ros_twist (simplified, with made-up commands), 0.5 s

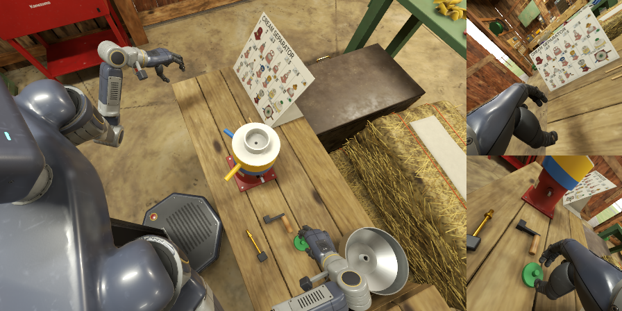R 433 -404 56, -1 -1 -100, 42 91 -1, 32, tips 15 24 124, 24 70 125, 6 70 125, -10 40 66, -22 39 59. L 422 397 218, 26 0 -96, -96 0 -26, 60, tips 15 -9 124, 23 -84 126, 7 -84 125, -10 -40 66, -21 -39 59. Base. Camera 229 -263 864, 23 32 -92, 80 -60 -1

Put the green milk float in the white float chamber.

right_twist: {linear: {x: 0.004, y: 0.002, z: -0.049}, angular: {x: 0.00, y: -0.02, z: 0.00}}
right_gripper: {position: 0.032}
right_thumb: {thumb_x: 0.000, thumb_y: 0.000, thumb_z: 0.000}
right_index: {index_x: 0.000, index_y: 0.000, index_z: 0.000}
right_middle: {middle_x: 0.000, middle_y: 0.000, middle_z: 0.000}
right_ring: {ring_x: 0.000, ring_y: 0.000, ring_z: 0.000}
right_little: {little_x: 0.000, little_y: 0.000, little_z: 0.000}
left_twist: {linear: {x: 0.000, y: 0.000, z: 0.000}, angular: {x: 0.00, y: 0.00, z: 0.00}}
left_gripper: {position: 0.060}
left_thumb: {thumb_x: 0.000, thumb_y: 0.000, thumb_z: 0.000}
left_index: {index_x: 0.000, index_y: 0.000, index_z: 0.000}
left_middle: {middle_x: 0.000, middle_y: 0.000, middle_z: 0.000}
left_ring: {ring_x: 0.000, ring_y: 0.000, ring_z: 0.000}
left_little: {little_x: 0.000, little_y: 0.000, little_z: 0.000}
cmd_vel: {linear: {x: 0.000, y: 0.000}, angular: {z: 0.000}}
